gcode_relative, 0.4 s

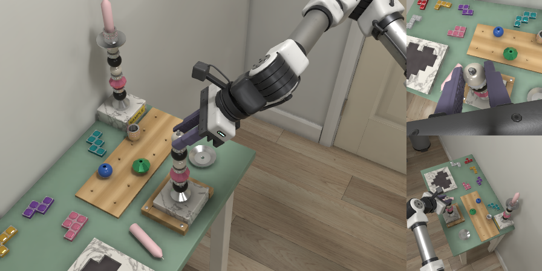R 740 199 234, 67 26 -70, 37 -93 0, 26. Camera 447 782 977, 26 -61 -75, -92 -40 1

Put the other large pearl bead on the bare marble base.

G91 G1 X-0.1 Y0.2 Z-4.0 A0.1 B-0.2 C0.0 S66.1
